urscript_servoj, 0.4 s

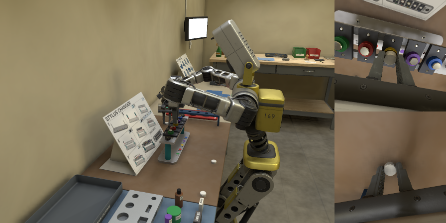R joints 95 41 -114 80 98 -71 -69, 517 -259 17, 0 0 -100, 97 26 0, 24. L joints 110 20 -101 103 -72 82 80, 387 28 158, 0 0 -100, 0 -100 0, 24. Torso joints 402. Base. Camera 63 1332 707, 26 -90 -35, -96 -27 0
servoj([1.6622, 0.7173, -1.9901, 1.3898, 1.7109, -1.2342, -1.1971]) # right
rq_move(200) # right
servoj([1.9209, 0.3515, -1.7637, 1.8033, -1.2614, 1.4353, 1.4004]) # left
rq_move(200) # left
set_torso([0.402])
set_base([0.000, 0.000, 0.0000])

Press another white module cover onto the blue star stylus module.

servoj([1.6682, 0.7194, -1.9875, 1.3931, 1.7128, -1.2416, -1.1966]) # right
rq_move(252) # right
servoj([1.9264, 0.3532, -1.7588, 1.8023, -1.2552, 1.4416, 1.3991]) # left
rq_move(255) # left
set_base([0.000, 0.000, 0.0001])
